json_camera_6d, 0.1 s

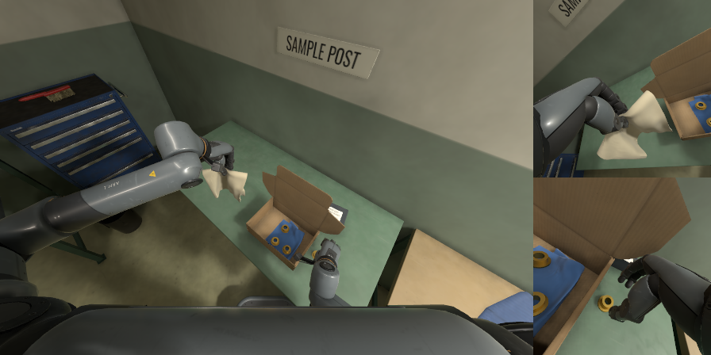R 220 305 721, 0 50 87, 64 -66 38, 50, tips 17 14 124, 27 80 124, 6 80 125, -16 80 121. L -130 -25 580, 0 61 79, -42 72 -56, 0, tips 12 -37 124, 24 -51 125, 6 -54 126, -13 -48 121. Base. Head 0 52. Camera 835, 0 -62 -79
{"right": {"position": [0.220, 0.305, 0.721], "rotation": [-0.766, -0.556, 0.323, 0.643, -0.663, 0.383], "gripper": 0.050, "thumb": [0.017, 0.014, 0.124], "index": [0.027, 0.080, 0.124], "middle": [0.006, 0.080, 0.125], "ring": [-0.016, 0.080, 0.121]}, "left": {"position": [-0.130, -0.025, 0.580], "rotation": [0.909, 0.332, -0.254, -0.418, 0.717, -0.558], "gripper": 0.000, "thumb": [0.012, -0.037, 0.124], "index": [0.024, -0.051, 0.125], "middle": [0.006, -0.054, 0.126], "ring": [-0.013, -0.048, 0.121]}, "base": [0.000, 0.000, 0.000], "head": [0.001, 0.909]}

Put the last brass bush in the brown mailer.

{"right": {"position": [0.220, 0.307, 0.726], "rotation": [-0.766, -0.553, 0.328, 0.643, -0.660, 0.389], "gripper": 0.050, "thumb": [0.017, 0.013, 0.123], "index": [0.027, 0.080, 0.124], "middle": [0.006, 0.080, 0.124], "ring": [-0.016, 0.080, 0.121]}, "left": {"position": [-0.130, -0.025, 0.580], "rotation": [0.909, 0.332, -0.253, -0.418, 0.717, -0.558], "gripper": 0.000, "thumb": [0.022, -0.074, 0.105], "index": [0.022, -0.031, 0.115], "middle": [0.006, -0.040, 0.119], "ring": [-0.013, -0.048, 0.121]}, "base": [0.000, 0.000, 0.000], "head": [0.001, 0.909]}
